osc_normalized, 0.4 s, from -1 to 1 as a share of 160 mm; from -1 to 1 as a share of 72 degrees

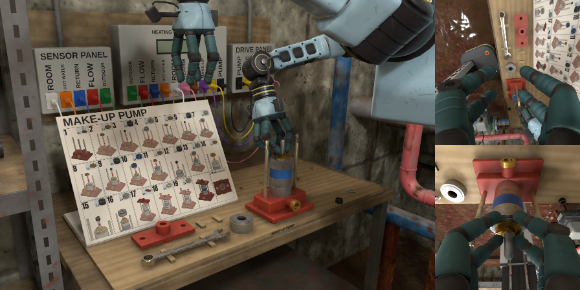R 393 -59 176, -38 10 -92, -24 -97 0, 14, tips 18 -15 131, 19 15 131, -19 15 130, -19 -14 130. L 421 213 383, 0 0 -100, 93 -37 0, 29, tips 19 23 131, 19 -23 131, -19 -23 131, -19 23 131. Base. Camera -110 757 464, 63 -73 -28, -76 -65 0

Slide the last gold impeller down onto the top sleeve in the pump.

[0.007, -0.002, 0.063, 0.000, 0.000, 0.000, 0.74, 0.000, 0.000, 0.000, 0.000, 0.000, 0.000, 0.000, 0.006, 0.003, 0.000, -0.007, 0.006, 0.006, 0.000, -0.003, 0.000, 0.000, 0.000, 0.47, 0.000, 0.000, 0.000, 0.000, 0.000, 0.000, 0.000, 0.000, 0.000, 0.000, 0.000, 0.000, 0.000, 0.000, 0.000]
